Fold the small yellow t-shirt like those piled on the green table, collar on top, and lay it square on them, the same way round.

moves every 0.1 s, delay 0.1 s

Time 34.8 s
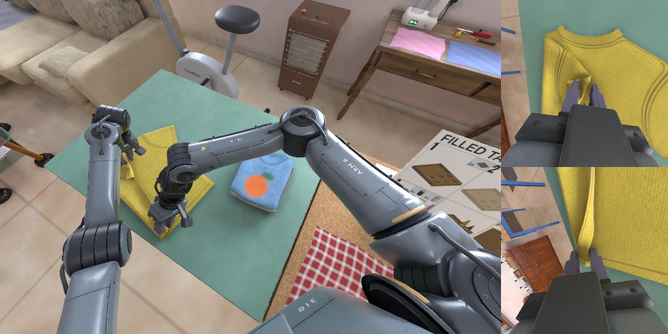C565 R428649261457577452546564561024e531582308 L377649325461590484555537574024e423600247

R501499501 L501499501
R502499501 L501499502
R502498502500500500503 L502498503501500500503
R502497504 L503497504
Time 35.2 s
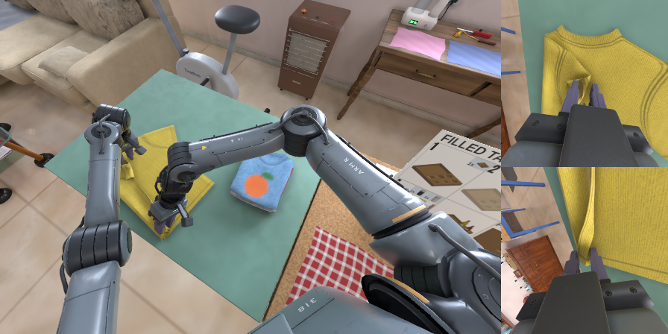C565 R429649261457577452546564561024e531582309 L378649325461590484555538574024e423600247

R503497505500499500504 L504497505500500500504
R505496507 L506494507
R507494509 L508493508
R508492509 L509492508
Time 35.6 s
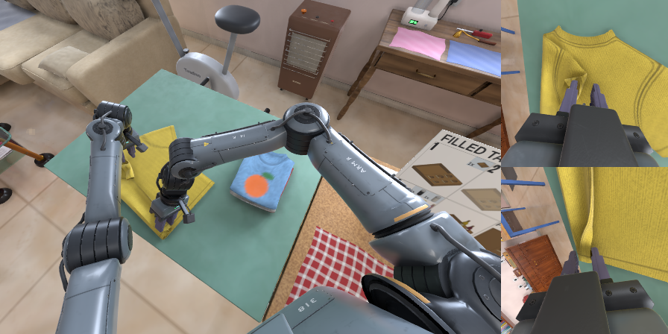C565 R430647264457577452546564562028e533581310 L379647327461591484555537575028e425597249

R507491508500500499505 L509490507500500500505
R506489508504501497500 L509488506502501500500
R505487508508501496500 L508486505504501499503
R505483507509500495500 L508485503505501498500
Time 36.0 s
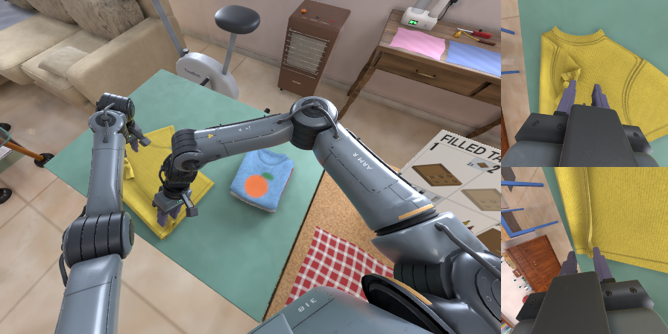C565 R434643268459579454548562563033e536577311 L384642331460591486556536575033e427595251

R505480507509500494505e491471498 L509482503505501498500
R505477507510501494500e491468496 L510480502505501499500
R505477507509501494500e491470494 L510480502505501499500
R503486504505500496500 L506488501
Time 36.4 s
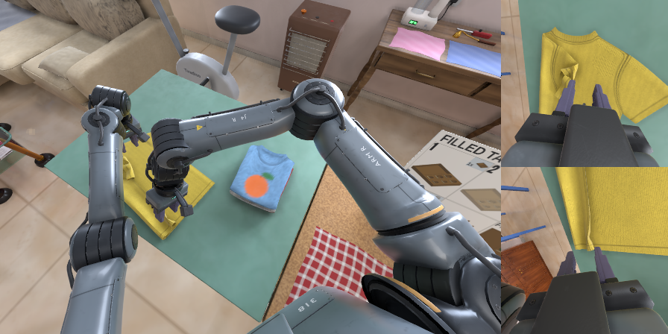C565 R436635271465588467553548570038e532566310 L388635332462592494558529576036e426600248

R501495501502500499500 L502497500501500500503
hold
hold
hold
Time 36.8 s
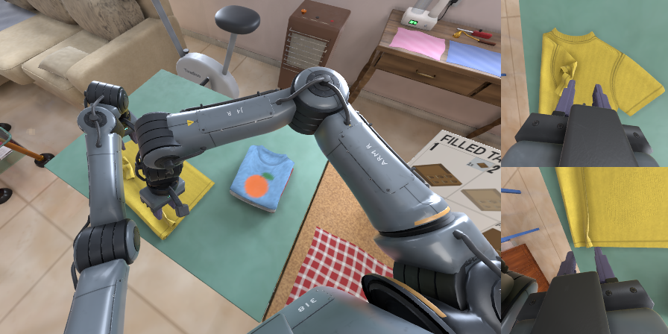C565 R437630272468590471554543572038e531561309 L389632332463593497558526577039e426601248

hold
hold
B500500495
B500500482
B500500465
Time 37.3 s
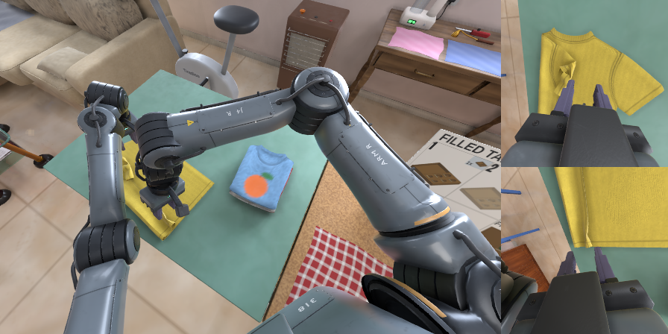C565 R437630272468590471554543572038e530561309 L389632332463593497558526577039e426601247

B500500450
B500500442
B500500441
B500500447
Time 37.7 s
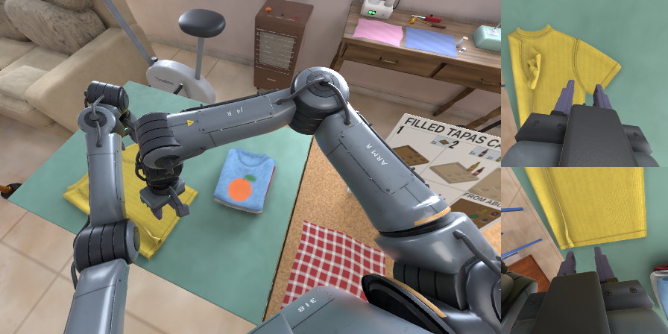C565 R437631272468590471554543572038e528561309 L389632332463593497558526577039e425601246

B500500459
B500500475
hold
hold
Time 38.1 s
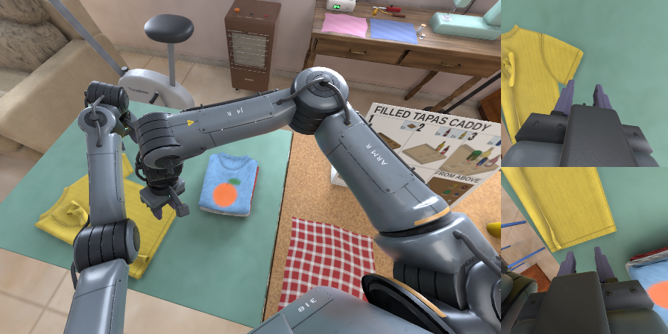C565 R437631272468590471554543572038e531561309 L389632332463593496558526577039e426601248

hold
hold
hold
hold
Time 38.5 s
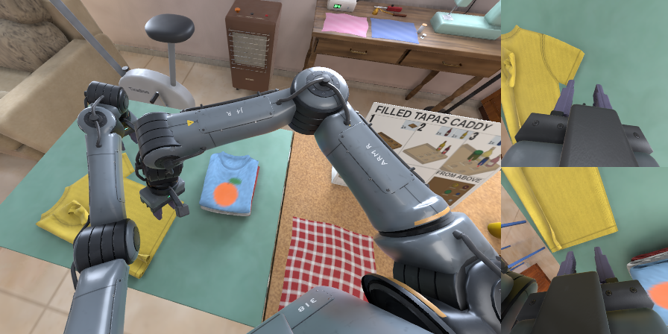C565 R437631272468590471554543572038e531561309 L389632332463593497558526577039e426601248

hold
R499502502502498499500 L495502498501498498500
R499504504505496497500 L490504497502496497500
R498506504507495496500 L486505496503495496500
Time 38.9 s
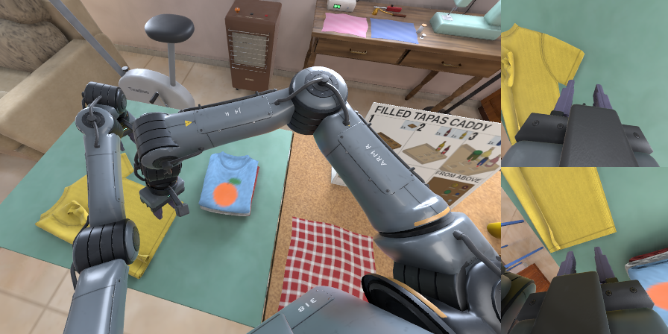C565 R437631272470591472553540575038e530560309 L388632332465594497557524579039e426601248

R497507505509495496500 L483505496504494495500
R497508506510494495500 L481507496504493494500
R497508507510493494500 L481507495504492493500
R497508507510493494500 L481507495505492493500
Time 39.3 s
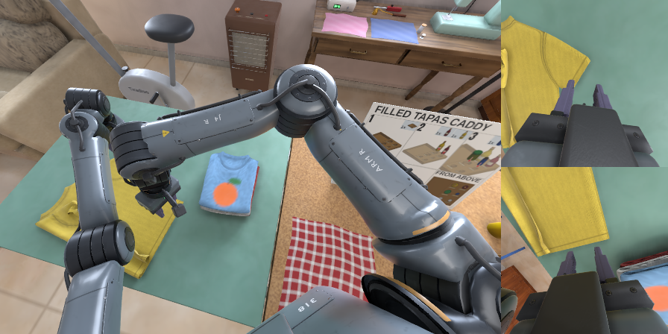C565 R435634275478596483548526584038e523556304 L380635330473596499550515585039e423601247

R497507507511493495500 L481507495504492494500
R498508506510493495500 L482507495504493494500
R497507506509494495500 L483506496504493494500
R498506505508495496500 L485505497503494495500
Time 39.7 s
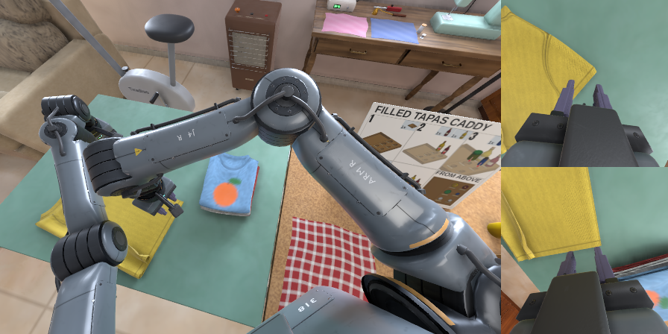C565 R434638278488599496540509591038e514552296 L372638328483599503541505591039e420599246

R498505504506496497500 L489504497503496497500
R500503503504498498500 L495503498
L499501499500499499500
hold
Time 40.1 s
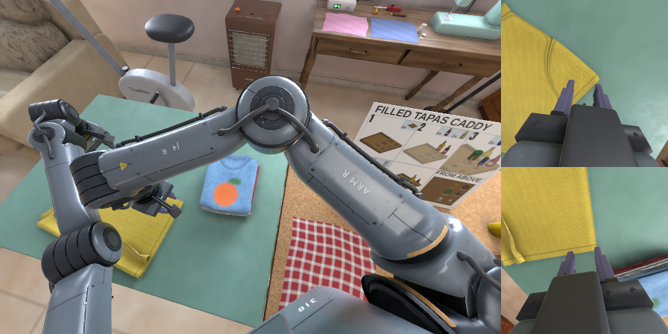C565 R434640279492600503536500593038e509551291 L368640327487599505536500593039e418597245

hold
hold
hold
R500505500 L500505500
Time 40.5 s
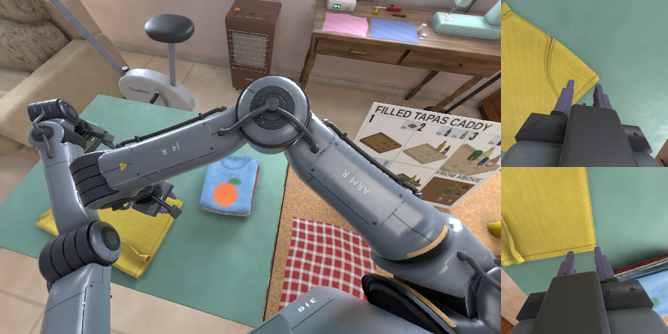C565 R434640279492600503536500593038e509551291 L368640327487599505536500593039e418596245

R499510501 L499511501
R500514500499500499500 L499515501
R500517500 L499516501
R499518500 L499517501
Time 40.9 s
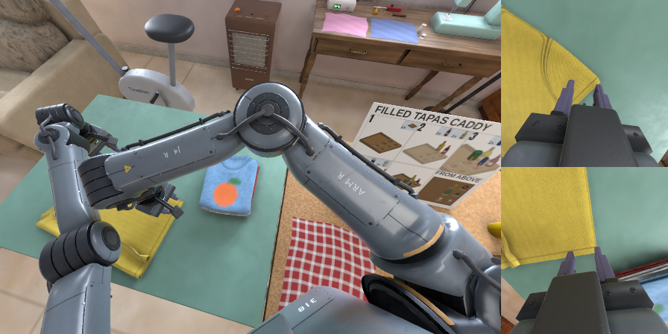C565 R434645279493600503536500593038e508554291 L368645327487599505536500593039e418597245

R499517500e495508497 L499516501
R500515501500500499500e496506497 L499514501500500499500
R500511501e497506498 L499511500
R500506501e500502500 L499506500
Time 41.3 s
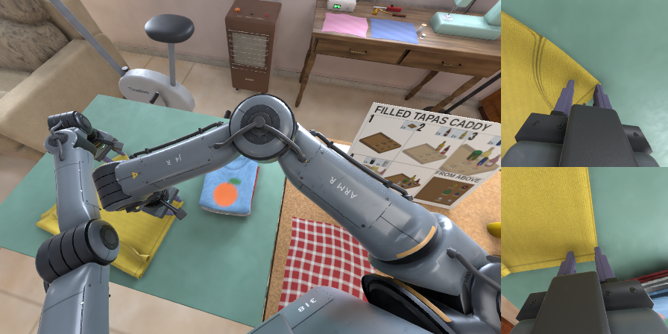C565 R433652280494600502536500593038e507558290 L367652327488599504536500593039e418595246

hold
hold
L500500500500500500497
L500501500500500500496
R500501499 L500502500500500500509
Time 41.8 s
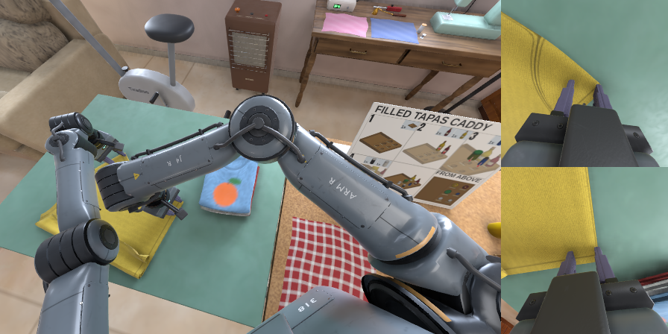C565 R434653280494600502536500593038e507558290 L367652327488599504536500593039e418595246

R500502499 L500503500
R500502500 L499504500
R499502500 L499506500
R500503500
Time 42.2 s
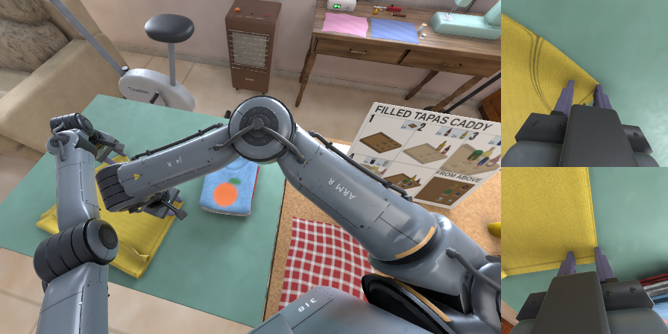C565 R433653280494600502536500593038e506559290 L367653328489599505536500593035e418594246

R501504499
R501504499
hold
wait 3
R501504500500500500493 L501506498500500501494
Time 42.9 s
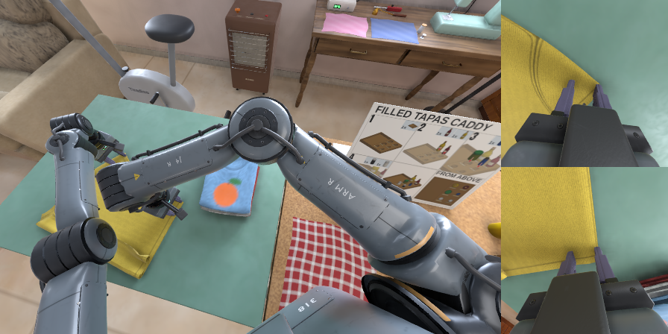C565 R433653280494600502536500593038e506559289 L367653328489599505536500593038e418593246

hold
L501505498
R501504499501500500504 L501505499499500500500
L501506499
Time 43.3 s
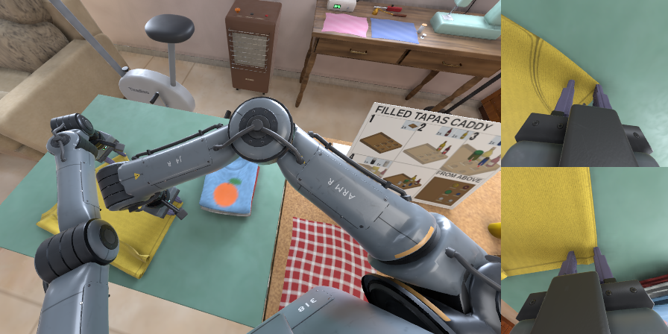C565 R433653280494600502536501593031e507559289 L367653328488599505536500593038e418595246

L501506498
R501503499500500500494 L501506497500500500494
hold
R501504499
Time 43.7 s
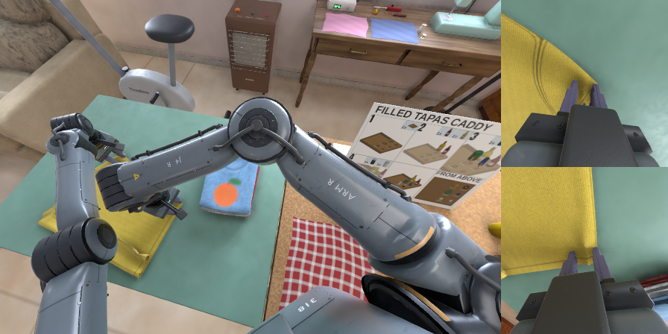C565 R433653280494600502536501593032e506559289 L367653328488599505536499593026e418594246

hold
hold
hold
R502505499501500500495 L501506498499500500495
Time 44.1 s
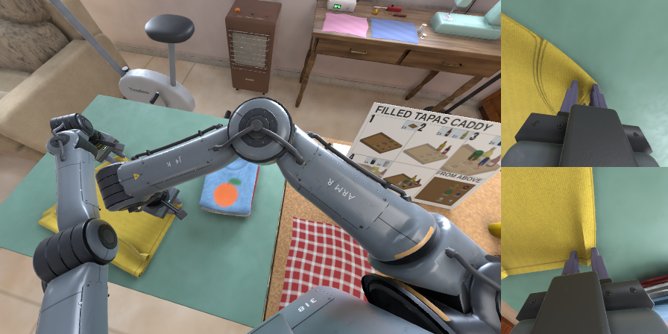C565 R433653280494600502536501593026e506559289 L367653328488599505536499593026e418594246

hold
hold
hold
R502504499500500500493 L502506497499500500493
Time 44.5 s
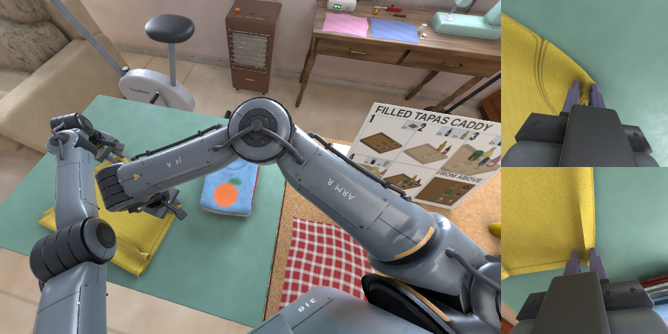C565 R433653280493600502536500593021e506559289 L367653328488599505536500593021e418593246

hold
R502505500500500500495 L502506497500500500495
hold
R502505499501500500496 L501507497499500500497
